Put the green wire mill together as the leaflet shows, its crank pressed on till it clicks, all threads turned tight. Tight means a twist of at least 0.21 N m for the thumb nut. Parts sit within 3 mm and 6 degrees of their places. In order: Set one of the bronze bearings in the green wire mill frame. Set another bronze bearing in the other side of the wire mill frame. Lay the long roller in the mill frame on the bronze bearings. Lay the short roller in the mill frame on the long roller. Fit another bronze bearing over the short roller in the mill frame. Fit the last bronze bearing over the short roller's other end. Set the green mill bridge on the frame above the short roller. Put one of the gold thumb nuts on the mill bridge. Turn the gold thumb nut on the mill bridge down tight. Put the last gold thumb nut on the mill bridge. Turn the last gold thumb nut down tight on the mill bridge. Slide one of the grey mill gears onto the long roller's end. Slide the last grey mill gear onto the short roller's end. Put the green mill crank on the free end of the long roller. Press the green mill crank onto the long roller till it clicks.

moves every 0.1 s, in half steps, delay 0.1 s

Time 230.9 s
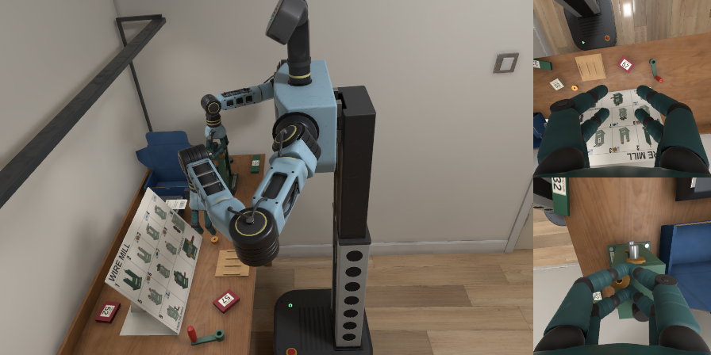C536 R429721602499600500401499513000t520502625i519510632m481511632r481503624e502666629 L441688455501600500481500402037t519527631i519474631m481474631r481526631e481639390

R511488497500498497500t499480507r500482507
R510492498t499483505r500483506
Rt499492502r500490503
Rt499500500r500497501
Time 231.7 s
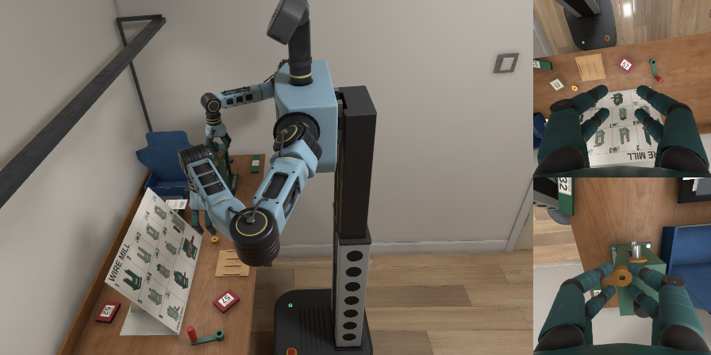C536 R430720602500600500401500512018t519482631i519516631m481516631r481483632e502666629 L442688455500600500481500402037t519527631i519474631m481474631r481526631e481640390

R501508499500460500500i500499500
R500506497500438500500t500501500
R500500497500424500500
R501492499499422501500
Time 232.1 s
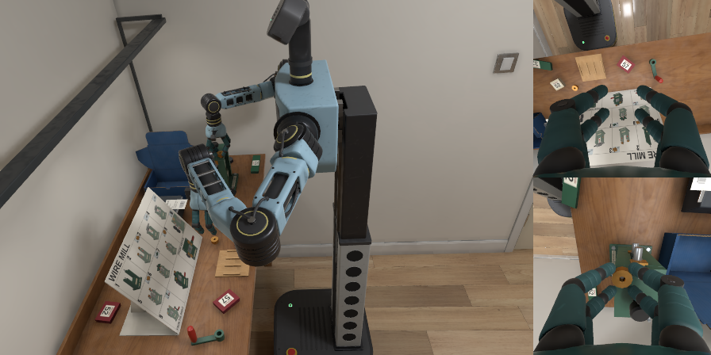C536 R430721602500600500400500494015t519484631i519516631m481515631r481484632e501665629 L442688455500600500481500402037t519527631i519474631m481474631r481526631e481639390

R503494500499420501500
R503500500499420501500
R503506500500420500500
R501510499500420500500i500501500m500501500r500499500
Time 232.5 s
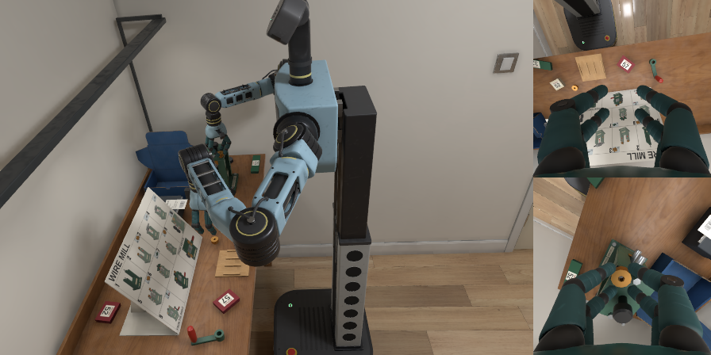C536 R430720602500600500413500450015t519484631i519515631m481515631r481485632e501661631 L442688455500600500481500402037t519527631i519474631m481474631r481526631e481639390

R501510499500420500500
R501508501500434500500t500506500i500495500m500495500r500506500
R503504500500460500500i500495500
R503500500
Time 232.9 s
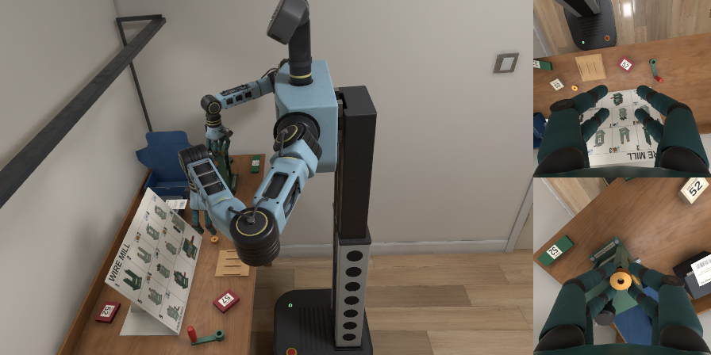C536 R430722601500600500444500417014t519485631i519515631m481515631r481485632e500660632 L442688455500600500481500402037t519527631i519474631m481474631r481526631e481639390

Rt500499500i500495500m500494500r500506500
Ri500495500m500494500r500501499
Ri500499500
Rt500507497i500492496m500492496r500511495
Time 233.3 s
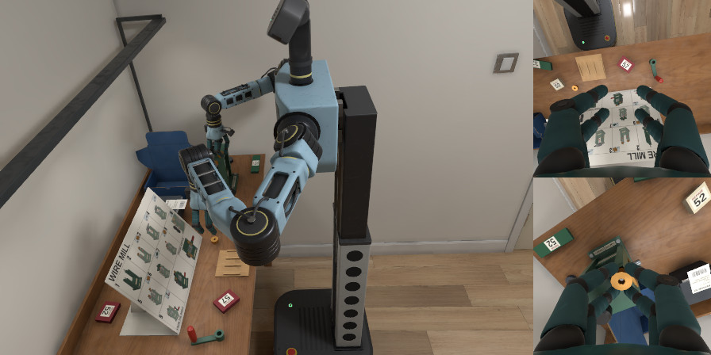C536 R430722602500600500450500413007t519487632i519510631m481509632r481489632e500660632 L442688455500600500481500402037t519527631i519474631m481474631r481526631e481639390

Rt500519491i500476486m500476485r500528485
Rt500528484i500463473m500464472r500541471
Rt500528482i500462469m500462468r500541466
R501496499501522501500t499523485i500465473m500466472r500537470
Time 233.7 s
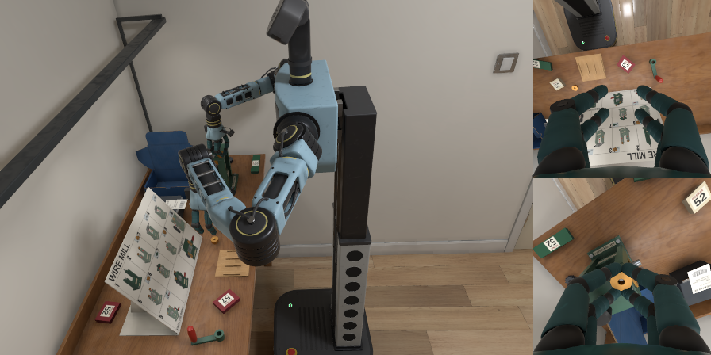C536 R430722602500600500450500413000t520493629i519507630m481505630r481493630e500660632 L442688455500600500481500402037t519527631i519474631m481474631r481526631e481639390

R504496501500564500500t499511494i500471480m500471479r500532478
R504496501500578500500t499511494i500469478m500470478r500533476
R504498501500560500500t499494506i500498501m500500501r500501501
hold
